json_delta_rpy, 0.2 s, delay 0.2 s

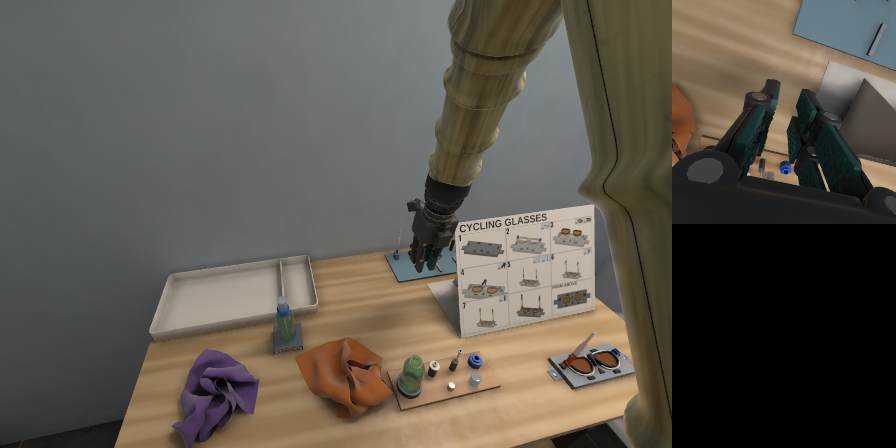R 684 -161 183, 10 2 -99, 31 -95 1, 20. Base. Camera 137 8 677, 81 7 -59, 9 -100 0

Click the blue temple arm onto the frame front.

{"arm": {"position": {"x": 47.1, "y": 10.2, "z": -1.2}}}
